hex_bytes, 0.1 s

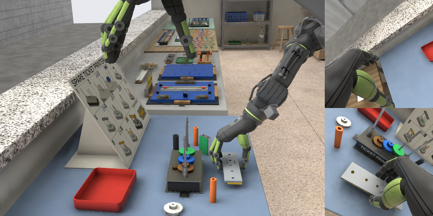R 172 486 902, 0 100 -9, -100 0 8, 45, tips 15 16 125, 20 76 126, 4 76 125, -13 76 122, -28 73 109. L -19 104 554, 0 100 0, 100 0 -5, 96, tips 15 12 123, 21 -106 124, 4 -106 125, -13 -107 122, -28 -104 102. Base. Camera 513, -1 33 94, 100 3 0

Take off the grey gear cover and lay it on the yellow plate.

8008008008008008006DD7FE80E7FF8007EB801800800800800800800800810800800800800800800800000800800800800800800800800800800800800800800800800800800
